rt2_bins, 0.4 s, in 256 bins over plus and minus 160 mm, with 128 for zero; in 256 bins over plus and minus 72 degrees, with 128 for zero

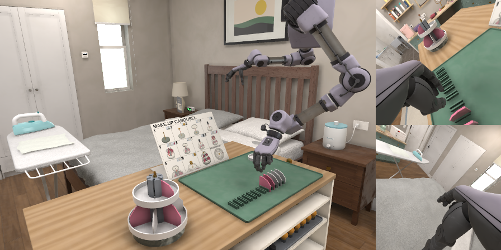R 438 -412 404, 19 1 -98, 98 -7 19, 96, tips 15 -12 123, 26 105 124, 5 106 125, -16 106 122, -40 102 103. L 148 340 121, 0 0 -100, -49 -87 0, 12, tips 15 -33 124, 22 -60 125, 5 -60 125, -11 -40 66, -27 -38 59. Base. Camera 28 1397 603, 38 -89 -26, -92 -39 -4

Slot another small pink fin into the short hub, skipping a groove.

0 128 128 128 128 128 128 0 128 128 128 128 128 128 128 128 128 128 128 128 128 128 128 118 115 111 128 128 127 223 128 128 128 128 128 128 128 128 128 128 128 128 128 128 128 128 128 128
